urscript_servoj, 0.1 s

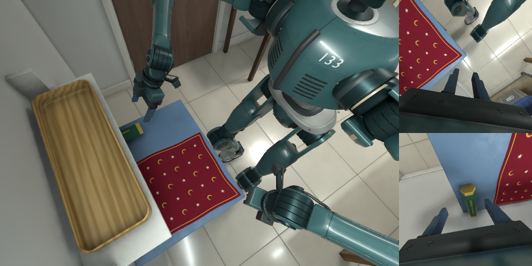R joints 86 56 -100 116 -124 66 -113, 498 -223 880, 47 1 -88, -3 100 0, 85. L joints 109 65 -122 128 -83 68 -85, 334 230 890, -8 -16 -98, -60 79 -8, 30. Torso joints 366. Base. Camera 545 199 1503, -26 -35 -90, -86 50 5
servoj([1.5045, 0.9698, -1.7516, 2.0178, -2.1657, 1.1543, -1.9686]) # right
rq_move(58) # right
servoj([1.9060, 1.1364, -2.1271, 2.2274, -1.4550, 1.1916, -1.4894]) # left
rq_move(184) # left
set_torso([0.366])
set_base([0.000, 0.000, 0.0000])

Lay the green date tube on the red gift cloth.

servoj([1.5046, 0.9726, -1.7515, 2.0202, -2.1664, 1.1533, -1.9687]) # right
servoj([1.9072, 1.1358, -2.1268, 2.2304, -1.4566, 1.1921, -1.4855]) # left
set_base([0.011, 0.014, -0.0068])
